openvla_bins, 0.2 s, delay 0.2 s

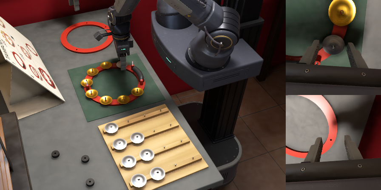R -305 -399 1620, -1 71 70, -56 -59 59, 44. L -84 -133 1467, -1 71 70, -20 -69 70, 56. Camera 1766, 0 -71 -70

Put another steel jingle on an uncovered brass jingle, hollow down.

128 128 128 128 128 128 103 128 119 107 128 127 127 131
